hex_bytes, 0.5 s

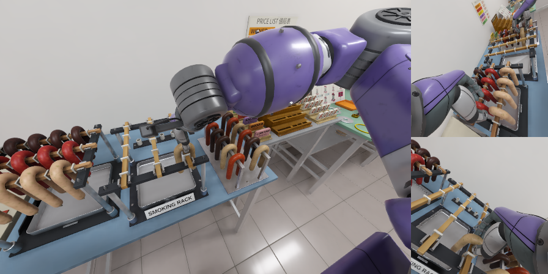R -63 275 292, 1 100 7, -39 -6 92, 19, tips 15 29 125, 23 63 125, 6 62 125, -10 43 56. L -529 194 154, 0 100 0, -39 0 -92, 30, tips 15 -24 125, 24 -69 125, 6 -69 125, -10 -40 66. Base. Camera 1312, 0 64 76, 100 0 0

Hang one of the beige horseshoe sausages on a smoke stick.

800800800800800800B347FF7BE80280183F80180285E8068007FF814800800800800800800AFE800800800800800800800800800800800800800800800
